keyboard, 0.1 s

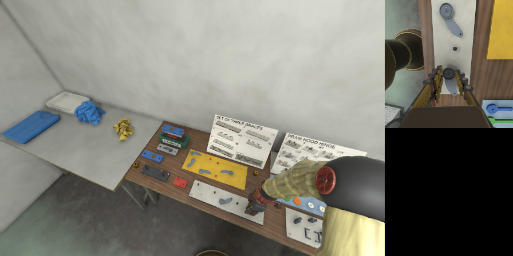R 320 907 230, -1 100 0, 32 0 95, 32. Base. Camera 975, 0 73 68, 100 0 0

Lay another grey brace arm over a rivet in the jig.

> f2 x32
